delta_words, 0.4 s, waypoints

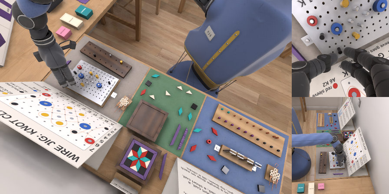R -298 572 276, -1 97 -26, 54 -21 -82, 7, tips 0 -16 176, 15 16 179, -15 12 177. Base. Camera 634, 6 94 34, 100 -6 0

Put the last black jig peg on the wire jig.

R right 74 up 11 away 137 ccw 9 open 5t500498500i500501499m500504501 B500500500
